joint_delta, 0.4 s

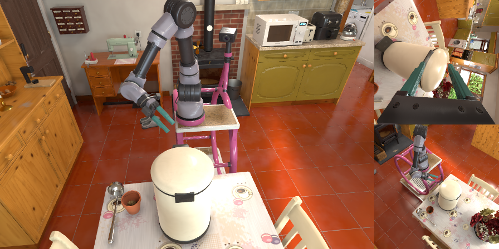R joints 9 10 -49 138 37 95 -86, 566 -219 1202, 57 65 -50, 34 37 87, 60. Camera 1368 -192 1793, -80 5 -59, 8 100 -2

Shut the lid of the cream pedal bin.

done
